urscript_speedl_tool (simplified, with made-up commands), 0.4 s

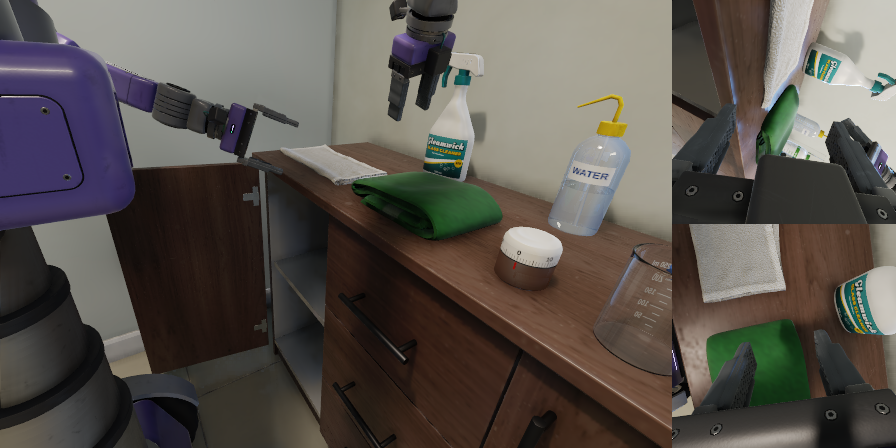R 140 57 630, 1 91 42, 81 -25 52, 60. L -101 157 684, 94 34 12, 31 -93 19, 94. Camera 1028, 2 44 90, 100 -5 0

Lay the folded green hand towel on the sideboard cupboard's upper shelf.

right: speedl(in_tool([-0.073, -0.008, -0.013, 0.00, 0.00, 0.00]), a=5)
right: rq_move(93)
left: speedl(in_tool([-0.157, -0.059, 0.054, -0.44, -0.09, 0.19]), a=5)
left: rq_move(1)
